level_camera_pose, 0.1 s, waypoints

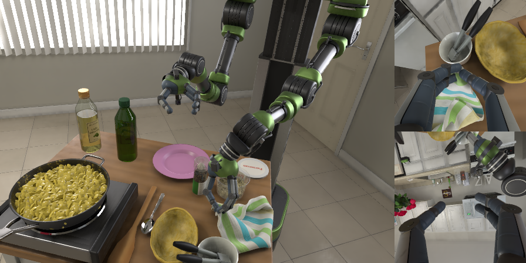R -17 384 760, 21 24 -95, 98 -6 21, 55, tips 0 -37 145, 12 35 147, -12 35 147. L 105 600 584, -5 78 -63, -86 28 42, 0, tips 0 6 143, 12 -6 144, -12 -10 146. Camera 725, 4 52 85, 100 -7 0
R496596440521524405598494521055t500500500i500500500m500500500 L526650396495578437414528542000t500500500i500500500m500500500

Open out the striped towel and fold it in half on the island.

R496596440517519403598497517055t500499500i500501500m500501500 L527646396488575435412522541000t500493497i500504499m500508496
